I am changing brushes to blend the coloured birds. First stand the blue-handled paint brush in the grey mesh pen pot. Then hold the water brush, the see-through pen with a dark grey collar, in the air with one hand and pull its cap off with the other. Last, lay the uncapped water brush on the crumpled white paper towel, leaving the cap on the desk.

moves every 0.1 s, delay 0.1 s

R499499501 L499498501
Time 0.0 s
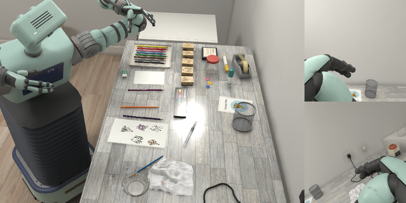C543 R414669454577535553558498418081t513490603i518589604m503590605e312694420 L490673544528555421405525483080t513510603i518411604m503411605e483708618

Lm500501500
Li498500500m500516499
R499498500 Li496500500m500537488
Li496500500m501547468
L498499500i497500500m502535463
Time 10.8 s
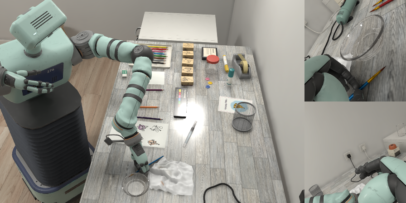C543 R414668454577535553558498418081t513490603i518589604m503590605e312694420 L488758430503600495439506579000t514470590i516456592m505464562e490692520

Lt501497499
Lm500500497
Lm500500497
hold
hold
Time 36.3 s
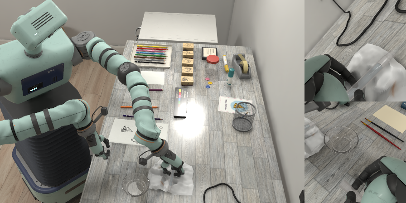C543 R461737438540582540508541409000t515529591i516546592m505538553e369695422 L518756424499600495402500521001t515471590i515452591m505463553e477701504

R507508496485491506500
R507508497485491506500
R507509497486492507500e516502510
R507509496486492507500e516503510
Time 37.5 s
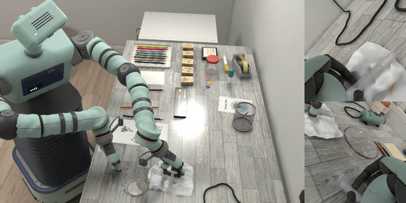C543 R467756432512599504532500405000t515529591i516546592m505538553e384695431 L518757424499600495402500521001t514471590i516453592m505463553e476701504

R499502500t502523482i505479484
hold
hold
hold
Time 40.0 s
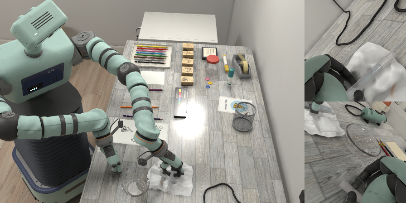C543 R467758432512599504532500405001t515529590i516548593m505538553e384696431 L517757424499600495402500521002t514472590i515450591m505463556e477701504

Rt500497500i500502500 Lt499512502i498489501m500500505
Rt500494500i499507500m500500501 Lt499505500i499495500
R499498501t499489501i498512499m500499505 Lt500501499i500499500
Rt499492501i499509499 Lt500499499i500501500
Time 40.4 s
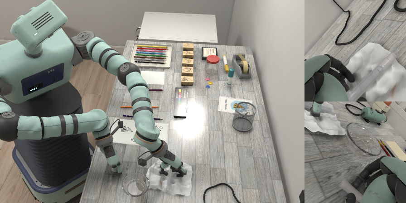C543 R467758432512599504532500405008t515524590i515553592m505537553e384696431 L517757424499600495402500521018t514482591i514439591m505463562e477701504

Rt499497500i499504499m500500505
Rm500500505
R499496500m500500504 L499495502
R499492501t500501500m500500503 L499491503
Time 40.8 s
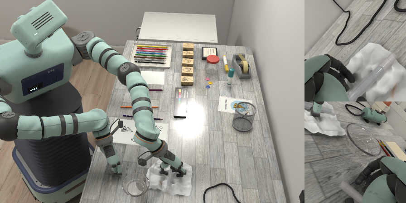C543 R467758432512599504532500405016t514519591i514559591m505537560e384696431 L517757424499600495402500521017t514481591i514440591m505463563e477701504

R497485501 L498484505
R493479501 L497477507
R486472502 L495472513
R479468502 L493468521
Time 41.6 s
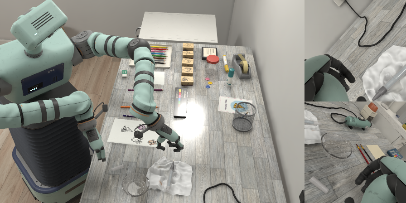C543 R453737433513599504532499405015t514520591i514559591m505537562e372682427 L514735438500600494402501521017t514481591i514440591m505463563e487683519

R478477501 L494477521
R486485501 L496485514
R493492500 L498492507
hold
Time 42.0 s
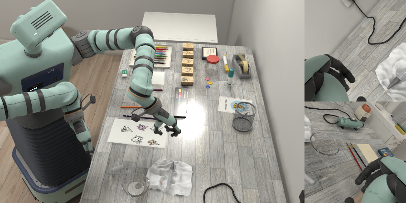C543 R445728434513599504532500405015t514520591i514559591m505537562e363675425 L512727446499600495402500521017t514481591i514440591m505463563e490675529

hold
hold
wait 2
R498499500 L499498500
hold
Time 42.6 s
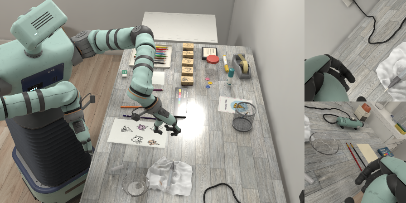C543 R445728434512599504532500405015t514520591i514559591m505537562e363675425 L512727446499600495402500521017t514481591i514440591m505463563e489675529

hold
hold
hold
hold
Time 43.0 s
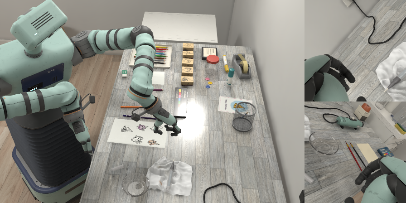C543 R445728433512599504532500405015t514520591i514559591m505537562e363675425 L512727446499600495402500521017t514481591i514440591m505463563e489675529

hold
hold
hold
hold
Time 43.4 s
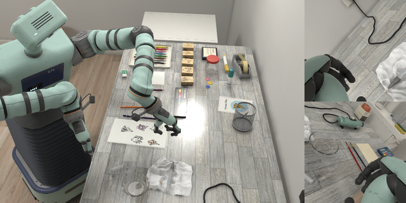C543 R445728433512599504532500405015t514520591i514559591m505537562e363675425 L512727446499600495402500521017t514481591i514440591m505463563e489675529

done
